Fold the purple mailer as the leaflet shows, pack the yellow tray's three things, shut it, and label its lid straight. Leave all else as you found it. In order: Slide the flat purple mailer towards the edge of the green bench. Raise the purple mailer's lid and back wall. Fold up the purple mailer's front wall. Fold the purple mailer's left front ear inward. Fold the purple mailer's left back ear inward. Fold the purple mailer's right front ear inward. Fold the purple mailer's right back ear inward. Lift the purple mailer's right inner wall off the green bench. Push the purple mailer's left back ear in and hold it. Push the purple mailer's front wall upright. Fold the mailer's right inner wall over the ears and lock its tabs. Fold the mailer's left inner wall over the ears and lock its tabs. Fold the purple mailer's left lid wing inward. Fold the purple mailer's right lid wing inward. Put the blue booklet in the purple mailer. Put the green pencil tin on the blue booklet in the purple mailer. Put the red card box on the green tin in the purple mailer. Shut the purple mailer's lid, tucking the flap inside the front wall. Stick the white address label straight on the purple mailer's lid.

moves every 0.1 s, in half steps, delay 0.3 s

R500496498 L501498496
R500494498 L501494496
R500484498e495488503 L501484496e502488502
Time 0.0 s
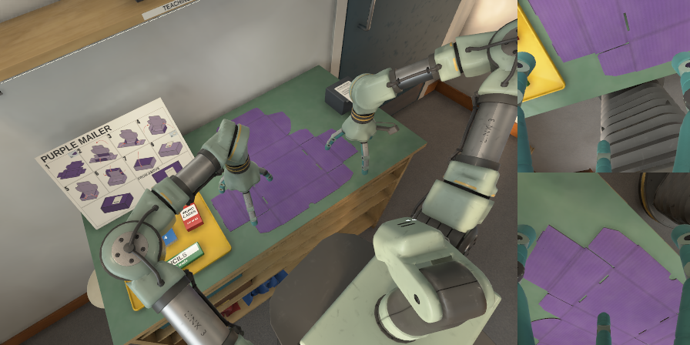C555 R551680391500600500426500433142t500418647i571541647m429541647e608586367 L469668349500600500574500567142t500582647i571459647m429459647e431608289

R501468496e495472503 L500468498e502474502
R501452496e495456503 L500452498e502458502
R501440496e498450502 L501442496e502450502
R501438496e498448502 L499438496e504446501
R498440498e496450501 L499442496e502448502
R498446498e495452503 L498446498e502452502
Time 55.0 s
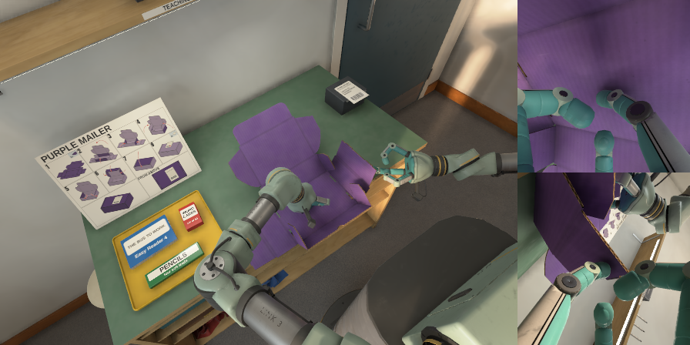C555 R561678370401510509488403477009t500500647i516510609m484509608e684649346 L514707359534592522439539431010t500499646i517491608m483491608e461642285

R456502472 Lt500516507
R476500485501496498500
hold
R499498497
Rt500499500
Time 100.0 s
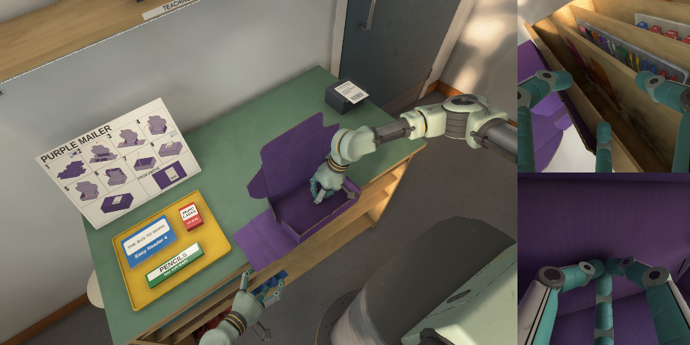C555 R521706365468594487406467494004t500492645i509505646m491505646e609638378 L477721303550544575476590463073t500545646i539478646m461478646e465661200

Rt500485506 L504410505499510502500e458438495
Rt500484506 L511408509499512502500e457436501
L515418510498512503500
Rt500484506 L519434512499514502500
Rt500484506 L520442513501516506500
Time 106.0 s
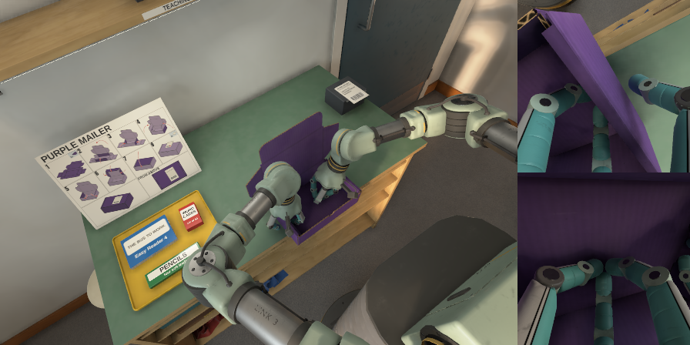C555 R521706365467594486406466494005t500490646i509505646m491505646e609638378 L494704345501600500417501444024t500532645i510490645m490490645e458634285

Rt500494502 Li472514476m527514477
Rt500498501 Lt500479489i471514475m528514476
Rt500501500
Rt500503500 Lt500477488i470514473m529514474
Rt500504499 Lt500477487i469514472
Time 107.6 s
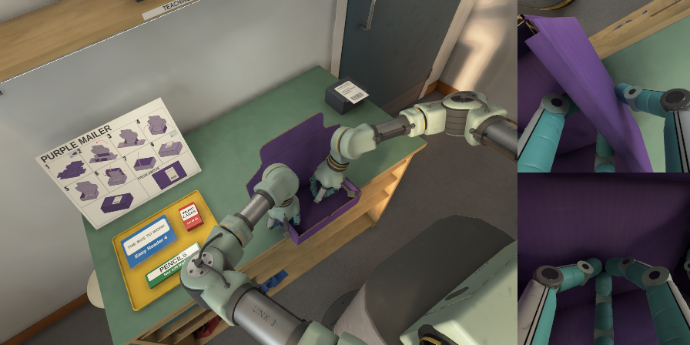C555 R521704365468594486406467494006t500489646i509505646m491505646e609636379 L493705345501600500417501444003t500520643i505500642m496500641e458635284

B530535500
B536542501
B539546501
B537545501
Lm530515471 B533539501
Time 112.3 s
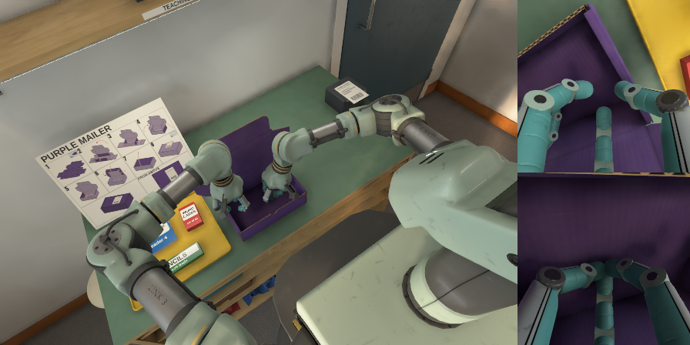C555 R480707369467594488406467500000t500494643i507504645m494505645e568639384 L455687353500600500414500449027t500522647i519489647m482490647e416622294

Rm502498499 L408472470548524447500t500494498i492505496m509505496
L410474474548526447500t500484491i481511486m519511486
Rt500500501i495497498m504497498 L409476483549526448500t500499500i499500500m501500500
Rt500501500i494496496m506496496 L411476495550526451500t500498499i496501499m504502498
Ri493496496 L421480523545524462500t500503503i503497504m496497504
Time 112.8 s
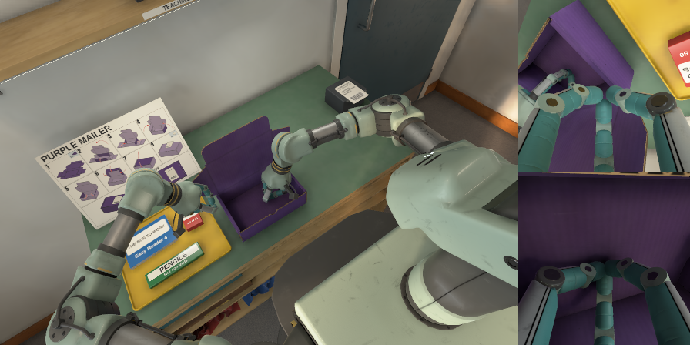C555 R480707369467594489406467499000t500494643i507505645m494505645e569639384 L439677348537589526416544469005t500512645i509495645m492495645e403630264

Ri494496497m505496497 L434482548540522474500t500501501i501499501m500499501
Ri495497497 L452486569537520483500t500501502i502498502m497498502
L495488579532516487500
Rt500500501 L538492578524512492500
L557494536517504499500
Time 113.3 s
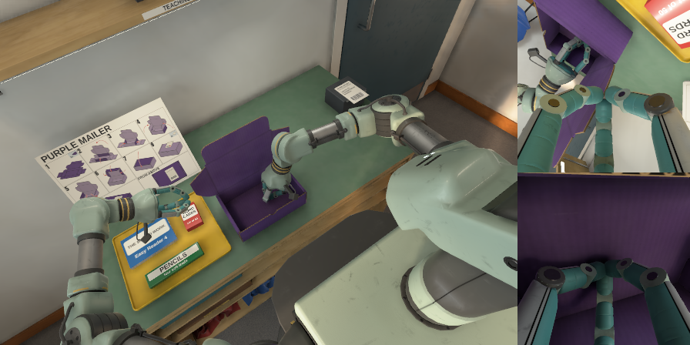C555 R480707369467594489406467499000t500494643i507504645m494505645e569639384 L420671351571557542435575508003t500511646i508495645m492496646e405639259

L551494487513498506500
L541498450514492509500
Rt500499501i496497498m503496498 L546498446515490510500
Rt500498501i497497498m502497498 L557498455515488510500
Ri498498499m502497499 L569498466515486510500i501499501
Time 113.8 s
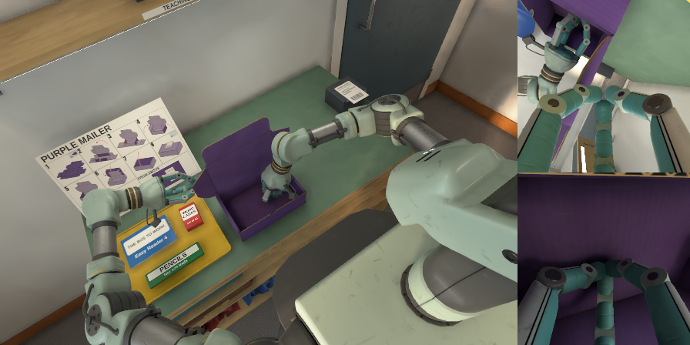C555 R480707369467594488406467499000t500495643i507505645m494505645e568639384 L426670360575547547438574524005t500511647i509495646m491495646e409643269

Rt500497502m501498499 L578498481514484509500i502498501
Rt500498502i497497498m503497499 L581498495513480506500
Rt500499501m503497498 L578496512511478505500i503496502
L573498527511478502500
Rt500498501i497498498m502497498 L562500537512470500500i502497501m500496501
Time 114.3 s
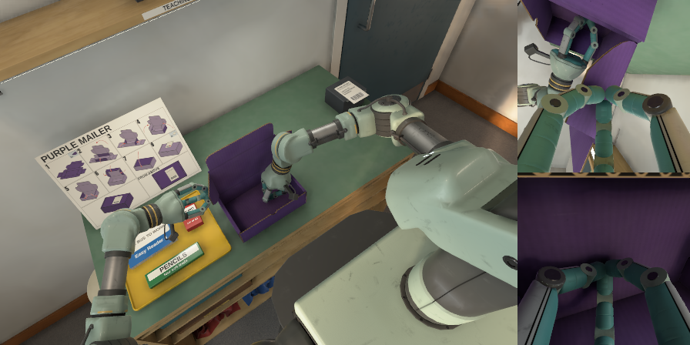C555 R480707369467594489406467499000t500494643i507505646m493505645e569639384 L439670352565547560430567525004t500511647i508497645m491495646e408650249

Rt500497502m501498499 L550502544514460497500i500500499
Rt500498502m502497499 L538502545516452494500m498496502
Rt500499501i495497497m504496498 L526498545515454491500i499501500
Ri495496497 L511496542511468493500m497497502
L499496539m497497502
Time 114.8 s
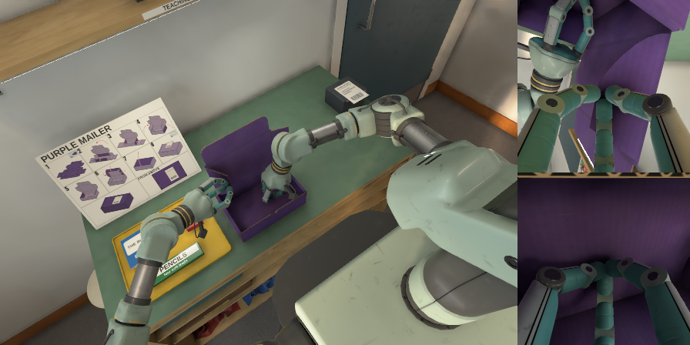C555 R480707369467594488406467499000t500494643i507505646m493505645e568639384 L451670358551542575425564516005t500511647i510493647m492496645e411656245

Ri496497498m503497498 L495498527502494501500
Rt500498501i497497498 Lm500501500
hold
Lt500501500m501502499
Rt500499501i495497497m504496498
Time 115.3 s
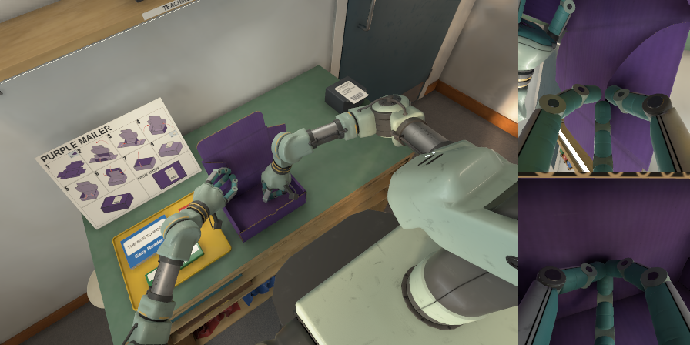C555 R480707369467594488406467499000t500495643i507505645m494505645e568639384 L453670367536534587426567504007t500510647i510494647m490492648e418665249

Rt500500501
Ri494496497m505496497
Ri495496497
Rt500499501i496497498m504496498
Rt500497502i497498499m502497499 L502498497500502500500t500502500
Ri498498499m501498499 L502498478497510501500
Rt500496502i499498499m500498500 L507498459493520503500
Ri499499499 L521500452489534507500
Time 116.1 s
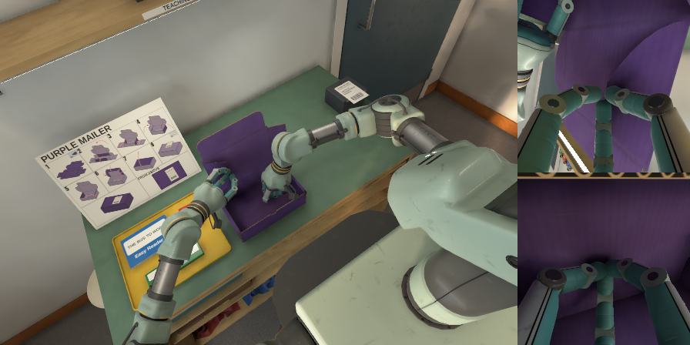C555 R480707369467594489406467499000t500495643i507505646m494506645e568639384 L453670368535534587425566504006t500510646i510494647m490494647e418665249

Ri500499499m499499500 L538504458485542509500t500499501
L551506468473536516500t500499500
R504500498i498498499m500498500 L557508474460524522500t500499500
R504472498t500499501i495497497m503497498 L555510480453512529500
R507434497t500500501i493495497m505495497 L552516488449506532500
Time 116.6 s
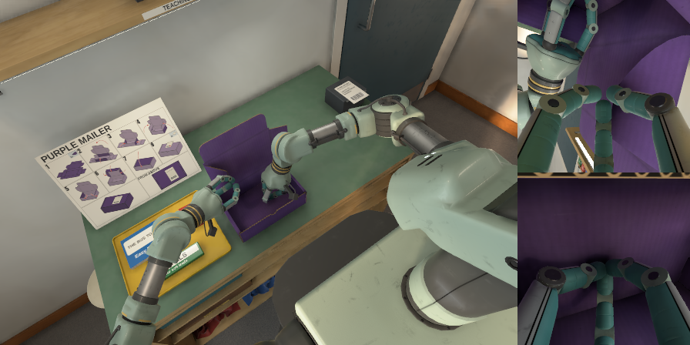C555 R480707369467594489406467499000t500494643i508505646m493505645e568639384 L457671359550542576425564515006t500511647i510494647m491494647e412657247

R508382498501498503500t500496502i502501501m498500501 L548522499450504534500
R518350505501492506500 L543526511451504536500
R531374518503484514500m498501501 L534526517459504531500
R529430518501486513500 L520516513475502520500
R518478509
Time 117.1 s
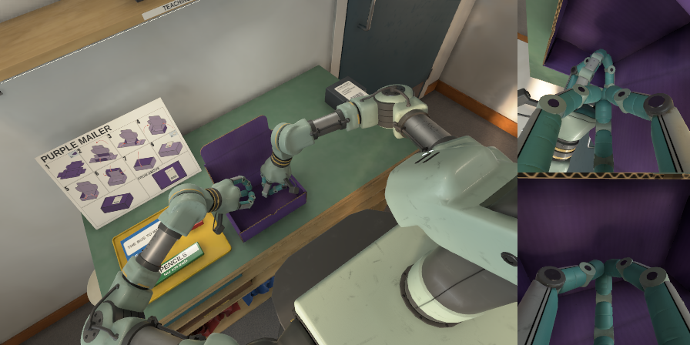C555 R481694369467594488406466499002t500491645i508504646m492504646e569633387 L468676356543575550413549501006t500511646i510494647m491494647e408645264

hold
hold
R524480518503484514500 L506510506489500510500
R553466543506468528500 L517524518477502518500
R584462572509452541500e639550479 L526542530467502526500
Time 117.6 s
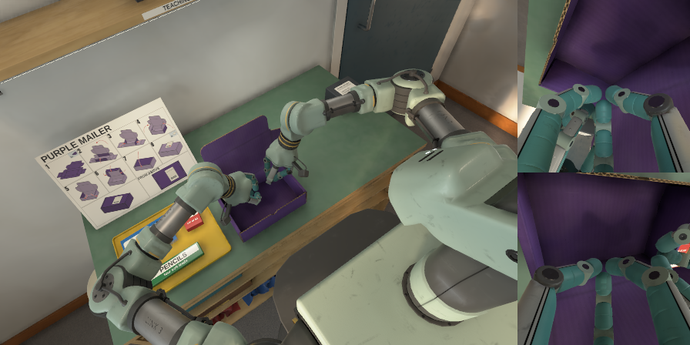C555 R485682371462591487409460492005t500489646i510506647m491505646e577624389 L471679358534586538408538496006t500511646i510494647m491494647e411638279

R600470585511446550500e636580461 L532556535466502528500
R608478592511440554500e619598447 L525570528472502525500
R605480595512438555500e584592446 L514584516482502517500
R584480596512442555500e532574461 L502582504
R544482599513450554500 L498570496496500502500
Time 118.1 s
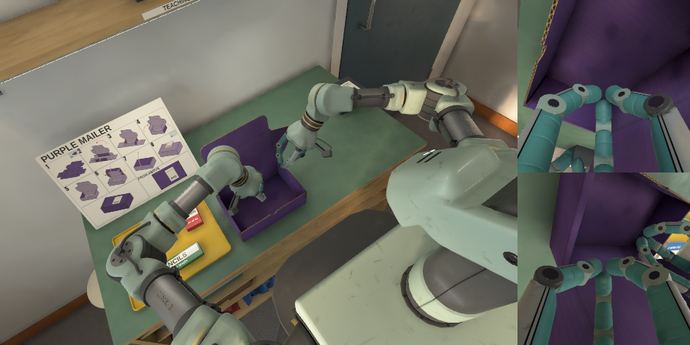C555 R496676381447583479423443469005t500489646i510506647m491505646e597631386 L474686362523595522404525491006t500511646i510494647m491494647e418634293

R508482600513458551500 L498550496
R482484595510468544500 L499540497
R468484588509476539500 L501534498
R468488562506486528500 L501524498
R478492531
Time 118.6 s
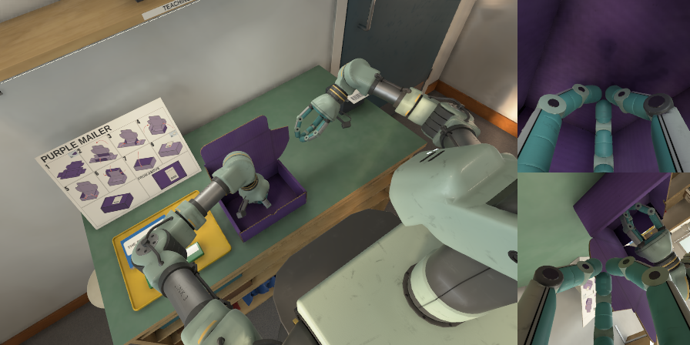C555 R511671406429557458475424440006t500489646i510506647m491505646e603645379 L475704364516598513402517490006t500511646i510494647m491494647e426641298

R490496508502498504500
Lt500503502i501501500
Lt500504502
Lt500504503
Lt500505503i501502501
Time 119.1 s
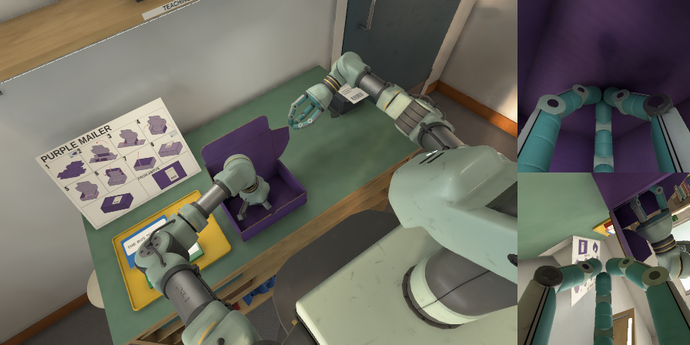C555 R506670416425547453492424436006t500489646i510506647m491505646e587644383 L475706364515598514402517490004t500509645i509494646m491494647e427643298

hold
R498498499 Lt500506504
Lt500506504
Lt500507504
Li502502500
Lt500508504i502503500
R499498497 Lt500509504
R496498495
R487498487 Lt500510504
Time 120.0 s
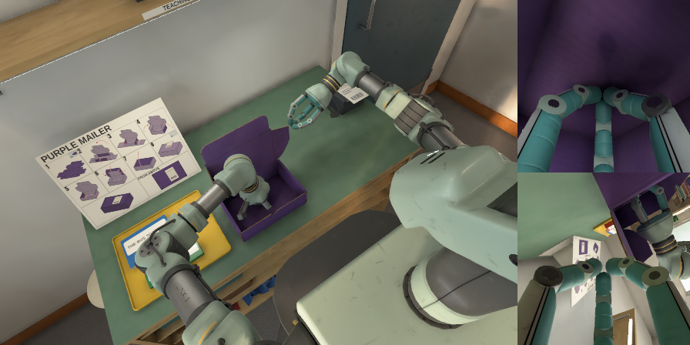C555 R506670416425547453492424436006t500489646i510506647m491505646e586643383 L475706364515598514402516490004t500508646i509494647m491494647e427643298

R474498477 Li502501501
R458498462500498500500 Lt500511505i502500501
R455500452
R479500447503500502500 Lt500511505i502499501
R509500444507504504500
R527498439512508507500 Lt500512505
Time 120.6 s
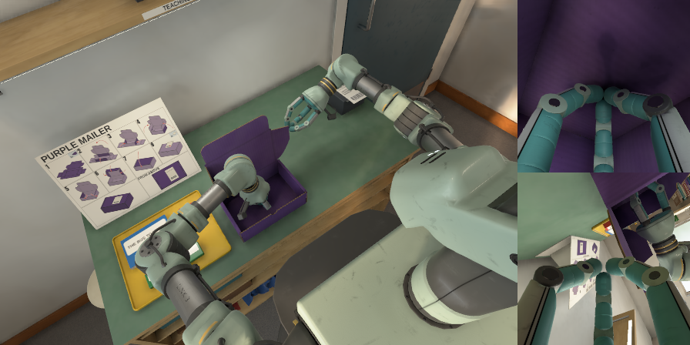C555 R502670413425547453492424436006t500489646i510506647m491505646e586645382 L475706364515598514402516490004t500509646i509496646m491494647e427643298

R522498431515510510500 Li502498501
R511496427517512511500
R497496422517514511500i501504502 Lt500512505
R480498423514516509500i502505502
R466498426511520509500 Lt500513506i501498501
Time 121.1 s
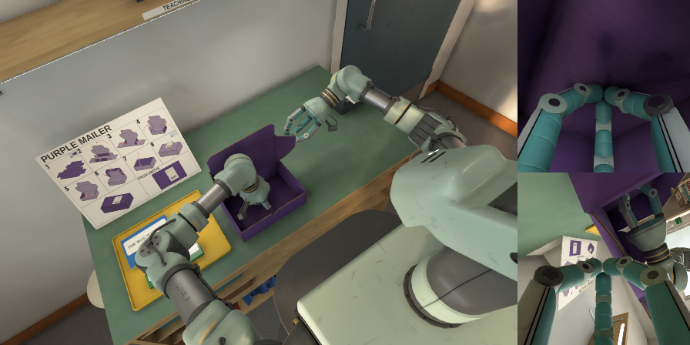C555 R502670401422548459492428431004t500489646i508503645m491505646e598653377 L475706364515598514402516490005t500510646i510496647m491494647e427643298

R451498438509522508500i502505502
R444498450506524509500i503505502
R439500466505532510500m499503501
R438502478503540514500i500499500m499504502 Lt500513505i500500499
R444502491501548517500i499498499m498504502 Li499501499
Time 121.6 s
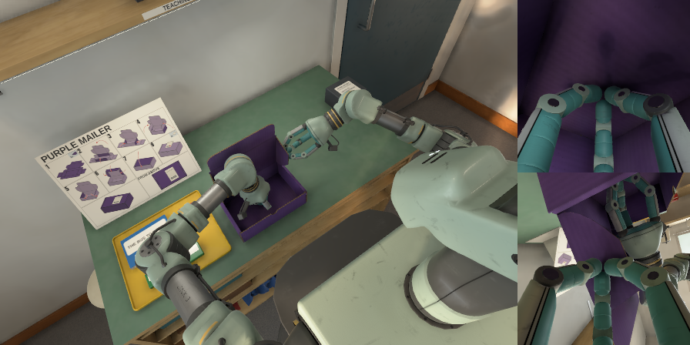C555 R498670386415546475487435425004t500489646i509506647m491503646e608661368 L475706364515598514402516490005t500510646i510494647m491494647e427643298

R450500501499546516500i499497499m498504502
R458498514500532512500m497503501
R467498519m497503502
R479498518m496502502
hold
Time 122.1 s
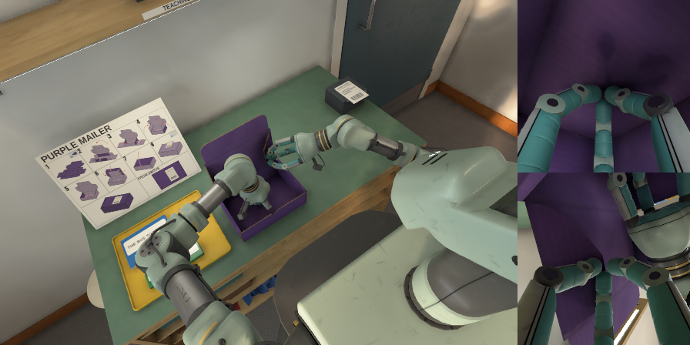C555 R486670382407538499474435429005t500489646i510507647m492505646e602673359 L475706364515598514402516490005t500510646i510494647m491494647e427643298

hold
Rt500500501
Rm498500501
Rm498499500
Lt500513505
Rt500499500m499499500
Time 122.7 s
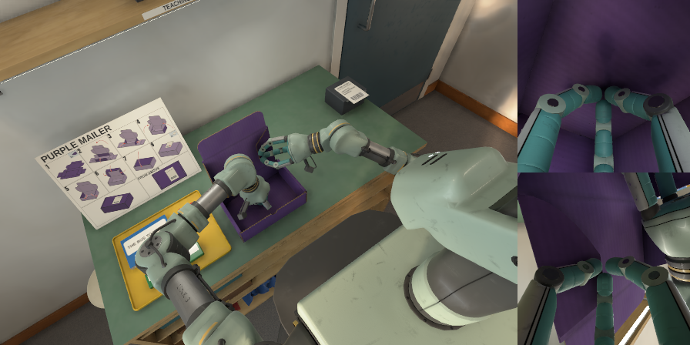C555 R481670385406534509469434432007t500489647i510505647m490507647e597676358 L475706364515598514402516490005t500510646i510495646m491494647e427643298

hold
Rm500499500
hold
R500500500m500498500
hold
Lt500512505
Rm500499499
hold
Lt500512506
Rm500501501
R511498493499494497500m500501501
R528498482499486494500
R535500468501472491500
R526504452501458487500
R537500450488470481500 Lt500513505
